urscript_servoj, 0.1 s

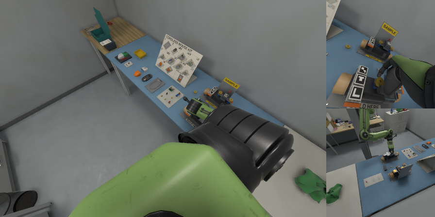R joints -27 40 118 -101 113, 251 -429 132, 0 -3 -100, -12 -99 3, 12, tips 7 28 124, 23 65 125, 7 45 70, -10 42 62. Torso joints 872. Base. Camera 105 -35 809, 40 -26 -88, -54 -84 0
servoj([-0.4798, 0.7038, 2.0680, -1.7672, 1.9651])
rq_move(222)
set_thumb([0.007, 0.028, 0.124])
set_index([0.023, 0.065, 0.125])
set_middle([0.007, 0.045, 0.070])
set_ring([-0.010, 0.042, 0.062])
set_torso([0.872])
set_base([0.000, 0.000, 0.0000])

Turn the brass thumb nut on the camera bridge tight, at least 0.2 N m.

rq_move(220)
set_thumb([0.003, 0.028, 0.124])
set_index([0.028, 0.065, 0.125])
set_ring([-0.010, 0.042, 0.061])
set_base([0.000, 0.000, -0.0003])
